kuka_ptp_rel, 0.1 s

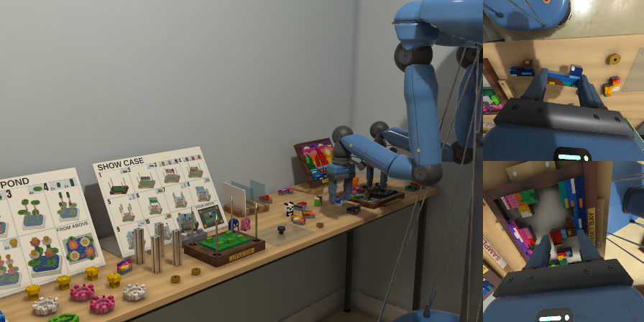R joints -24 -5 114 0 -108 -65, 370 -84 63, 0 0 -100, -100 1 0, 53. L joints 4 -17 128 0 -110 -17, 322 233 82, 1 1 -100, 23 97 1, 59. Torso joints 661. Base. Camera -747 1731 603, 71 -67 -21, -69 -73 0

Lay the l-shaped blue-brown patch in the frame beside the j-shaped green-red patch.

R: PTP_REL {A1 4.91, A2 -1.66, A3 2.01, A4 -0.19, A5 -0.48, A6 -4.45}
L: PTP_REL {A1 -6.01, A2 0.94, A3 -0.63, A4 0.17, A5 -0.27, A6 7.49}
L: GRIP(48.7)
